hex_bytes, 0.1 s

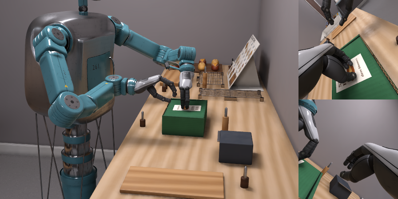R 82 424 1487, 78 61 -13, 61 -79 -11, 18, tips 15 30 124, 22 64 126, 4 63 125. L 147 499 1630, 0 100 0, 0 0 100, 21, tips 15 -29 125, 22 -65 125, 5 -65 125. Base. Camera 593, 0 28 96, 100 0 0

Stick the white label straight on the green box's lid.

800800800800800800CEB80080080080080080080080080081B8007CD800800800C9F8008008008008008007F380F7FF800800800
